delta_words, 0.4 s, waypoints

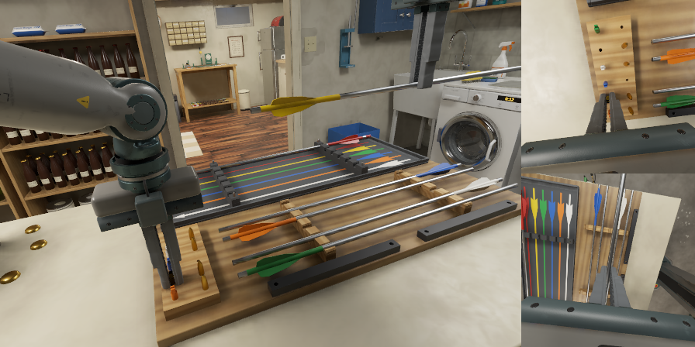R 279 88 539, 0 100 0, 35 -1 -94, 8. L -161 322 343, 0 100 0, 94 0 35, 7. Base. Camera 373, -3 42 91, 100 7 0

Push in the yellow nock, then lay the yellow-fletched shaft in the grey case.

R right 0 close 8 L up 18 tipright 1 close 7 B500500500
